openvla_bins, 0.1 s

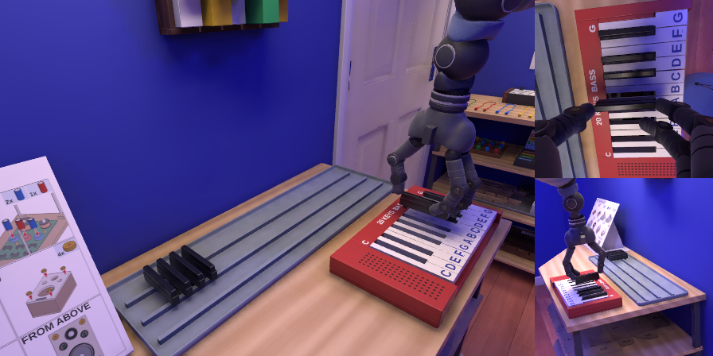R 306 36 681, -2 88 47, 63 37 -68, 75, tips 0 -54 176, 15 53 178, -15 34 176. Base. Camera 438, -3 -90 -43

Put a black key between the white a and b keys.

130 130 130 128 128 128 100 128 129 128 128 128 128 128 128 128 128 128 128
